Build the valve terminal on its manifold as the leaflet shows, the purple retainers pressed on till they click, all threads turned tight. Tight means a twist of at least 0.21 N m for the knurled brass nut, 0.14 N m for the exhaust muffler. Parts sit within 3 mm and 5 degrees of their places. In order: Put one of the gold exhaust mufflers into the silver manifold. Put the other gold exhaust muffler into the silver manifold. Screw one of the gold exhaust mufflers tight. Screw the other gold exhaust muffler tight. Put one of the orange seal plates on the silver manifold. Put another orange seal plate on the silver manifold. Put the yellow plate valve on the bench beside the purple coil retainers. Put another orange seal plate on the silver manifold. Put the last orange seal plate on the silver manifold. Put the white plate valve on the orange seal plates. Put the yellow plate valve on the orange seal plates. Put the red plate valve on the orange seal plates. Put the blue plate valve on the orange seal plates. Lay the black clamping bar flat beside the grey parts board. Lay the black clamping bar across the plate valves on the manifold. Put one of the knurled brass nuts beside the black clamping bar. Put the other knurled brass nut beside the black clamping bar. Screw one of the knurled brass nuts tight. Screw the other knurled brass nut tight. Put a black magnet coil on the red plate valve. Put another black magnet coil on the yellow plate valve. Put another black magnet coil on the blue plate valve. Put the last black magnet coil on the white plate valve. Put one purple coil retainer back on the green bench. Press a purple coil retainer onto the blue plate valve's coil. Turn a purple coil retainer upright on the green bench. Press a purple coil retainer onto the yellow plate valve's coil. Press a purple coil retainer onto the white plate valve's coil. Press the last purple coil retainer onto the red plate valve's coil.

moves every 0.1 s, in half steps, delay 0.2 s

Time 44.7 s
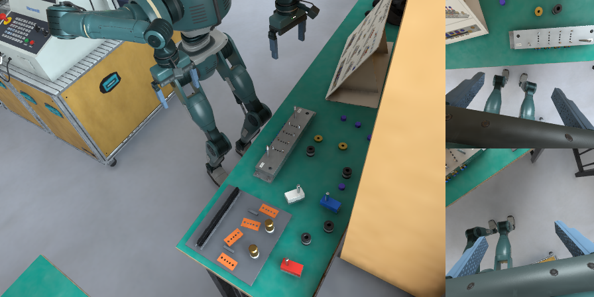C550 R436668448500600500422500438110e366605473 L523665486500600500422500437110e553624554

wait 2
R497500499500502500500
R492500498499504498500
R486498494497506499500
R482498492497506499500e484504509
R479498491496508497500e480504513
R475500491496512497500e474510514
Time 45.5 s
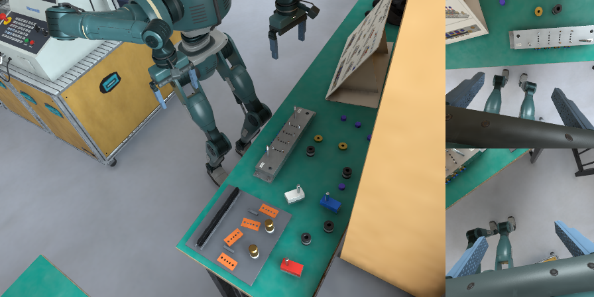C550 R435667448500600500420500440110e364606474 L523665486500600500422500437110e553624554

R470502491496514497500e472514515
R468502492497514495500e470518516
R469504494497514495500e466524516
R469506494497514495500e467528515
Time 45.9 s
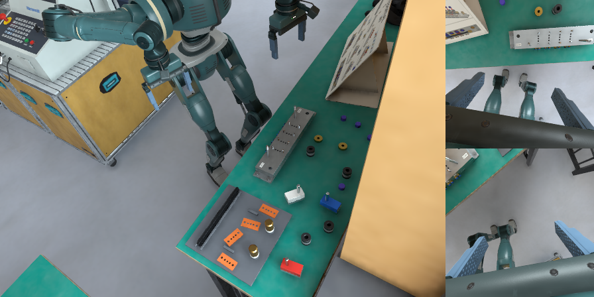C550 R429667446502600497416500446110e359608476 L523665486499600500422500437110e553624554

R472510495497516495500e467530515
R476514497498516492500e468538513
R482516501500514491500e469544510
R488518502500512491500e474548507
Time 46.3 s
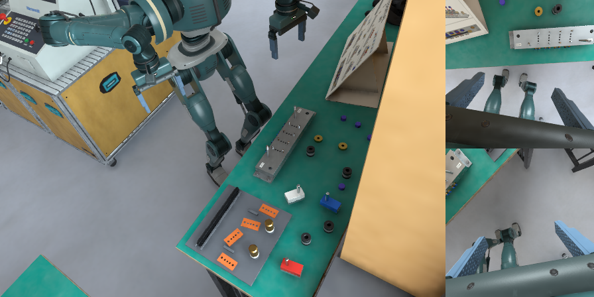C550 R423669445506600494411503455110e352614480 L523665486499600500422500437110e553624554

R496520505499510489500e479548507
R503522505499508489500e486556499
R513522507499506489500e490556494
R524520510499504489500e499552489
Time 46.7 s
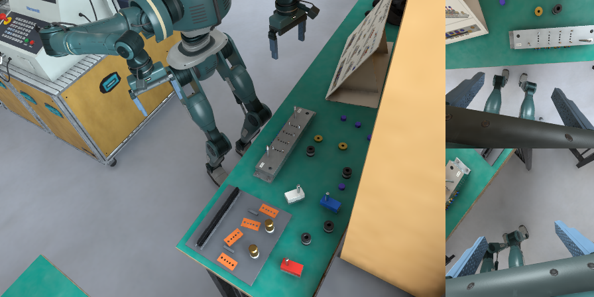C550 R421672445513599493407509463110e346624481 L523665486499600500422500437110e553624554

R532518512499500489500e505552484
R537516514498498492500e512554475
R544512515495496491500
R551508515495494491500e524544469
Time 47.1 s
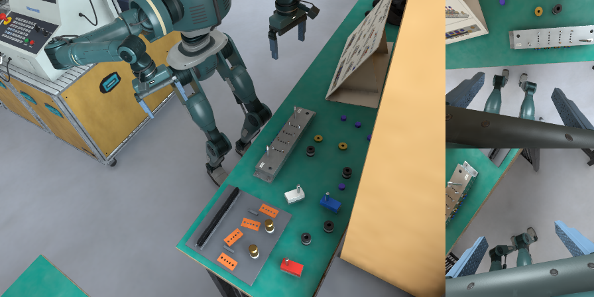C550 R425677447520598492407516466110e345635480 L523665486500600500422500437110e553624554

R555502518494492492500e533540464
R558498519492492493500e537528464
R558492519488490495500e537512464
R556488520486488496500e538504466
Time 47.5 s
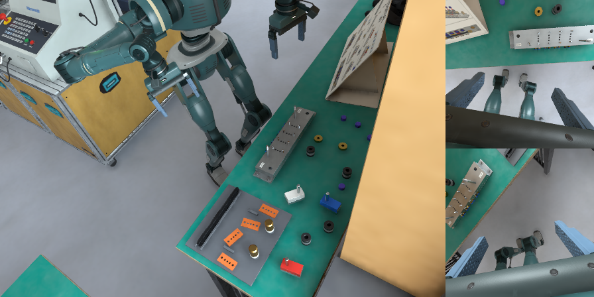C550 R435678450526596490410520461110e350645473 L523665486500600500422500437110e553623554

R553486519487488498500e543500466
R549484519486488499500e542494468
R546484518484490500500e543486470
R542482518484490500500e540482474
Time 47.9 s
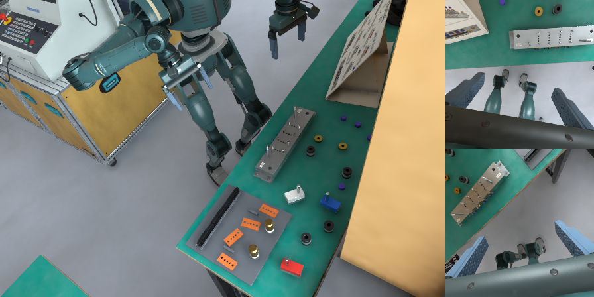C550 R447676454530594483414519453110e359647466 L523665486500600500422500437110e553624554

R538482516484490500500e536480478 Le501500502
R533482514484490500500e533478482 Le499500498
R528482514484492500500e531474486
R525482512485494501500e526474486
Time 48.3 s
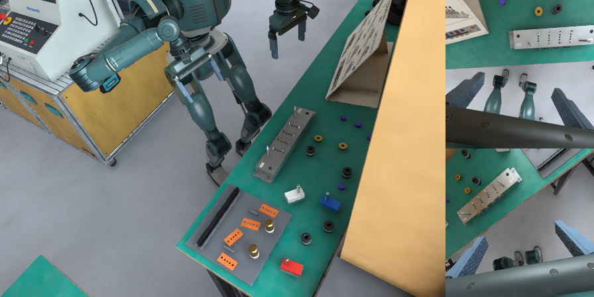C550 R456673458531592475418513445110e367643461 L523665486500600500422500437110e553623554

R519486510485494501500e527474490
R515488508487496500500e521478493
R512488505489496501500e518480495
R509490504491496500500e512482498
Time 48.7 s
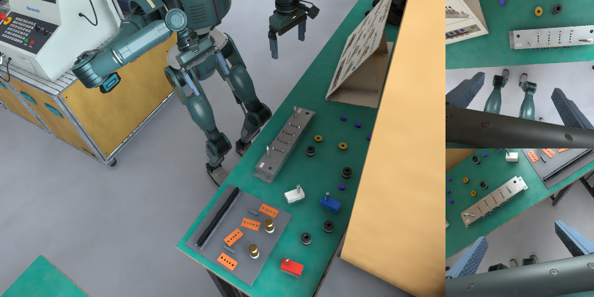C550 R461669460532588466421505440110e373638458 L523665486500600500422500437110e553623554

R506492503494498501500e512486498
R504496503496498500500e509492500
R503498501e504496500
hold
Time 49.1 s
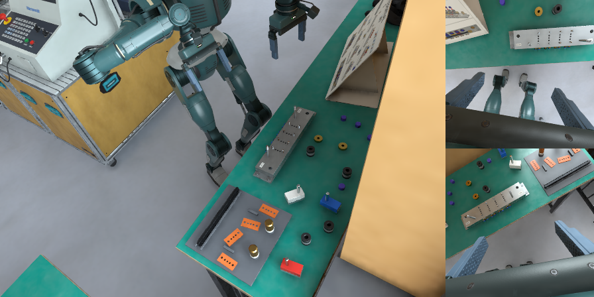C550 R463667461532586461422501438110e376634457 L523665486500600500422500437110e553624554

hold
hold
L512502523495500496500
L526502548488500491500
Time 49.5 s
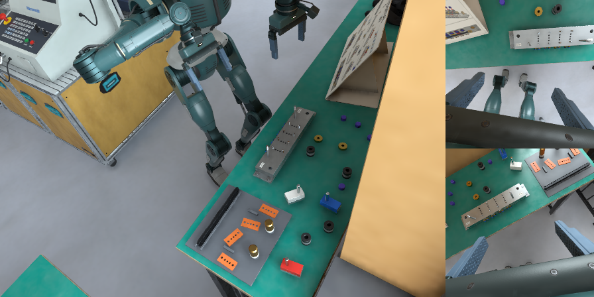C550 R463667462533586460422500437110e377634457 L523665486500600500422500437110e553623554

L542504573480500484500
L550504589475500479500
L554504596473500478500
L555504598472500477500
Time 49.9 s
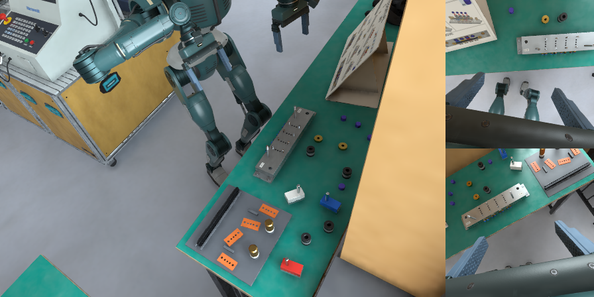C550 R463667462533586460422500437110e376634457 L529666496508599490422500437110e560623564

L556504599472500477500
L552502597473500476500
L545502587478500480500
L536502571483500484500
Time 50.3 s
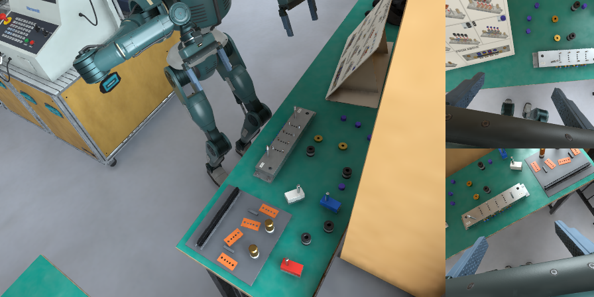C550 R463667462533586460422500437110e376634457 L541667517524592469422499437110e570626591

L523502542
hold
hold
hold
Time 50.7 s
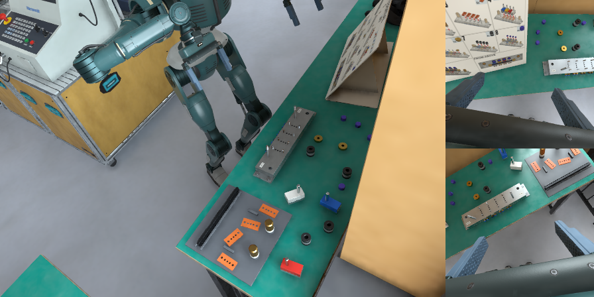C550 R463667462533586460422500437110e376634457 L547667529532586459422500437110e570632614

hold
B502498502
B504494504
B508489507
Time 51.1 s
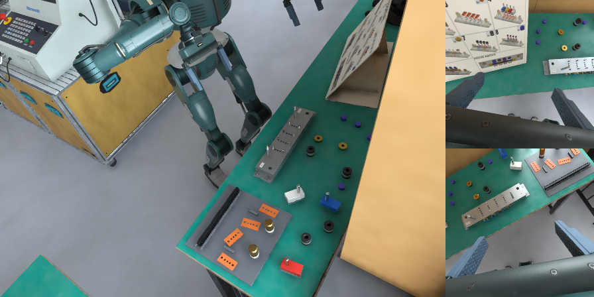C550 R463667462533586460422500437110e376634457 L547667529532586460422500437110e570632613

B511485510
B515481514
B518478517
B521474519
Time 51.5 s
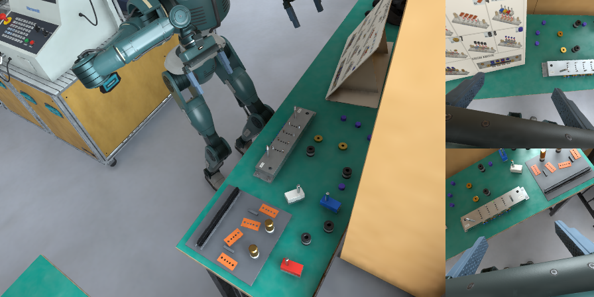C550 R465667456534586461424500435110e378634451 L547667526533586461424500435110e568631611

B523471521
B525468524
B527466526
B528464527
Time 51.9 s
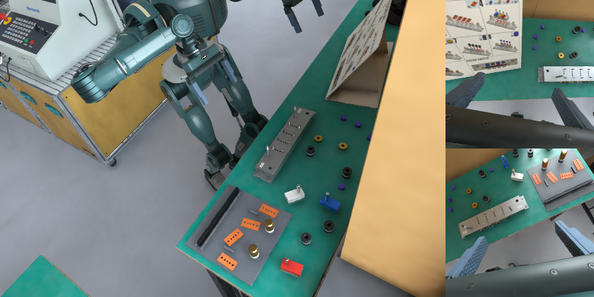C550 R468667444536586463428500431110e381634435 L546667518535586463427500431110e563631605

B530463527
B531461528
B531461529
B531461529
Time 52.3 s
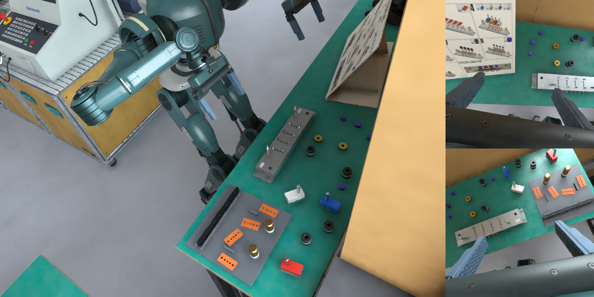C550 R474667428539586466433500426110e388634412 L546667507538586466433500426110e556631596

B531462528
B530462528
B529464527
B527466526
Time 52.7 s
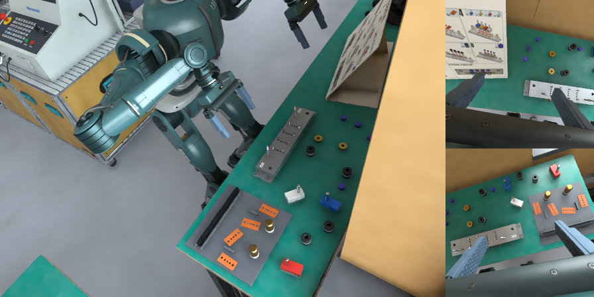C550 R482667410541586469440500420110e398634388 L547667496541586469439500420110e550631585

B525468523
B523470521
B521474519
B518477517
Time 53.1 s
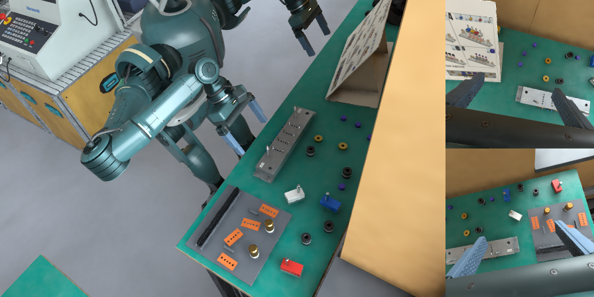C550 R490667396543586472446500416110e408634367 L549667486543586472445500416110e545631575

B514481514
B511485511
L498500501 B508489508
B505494505
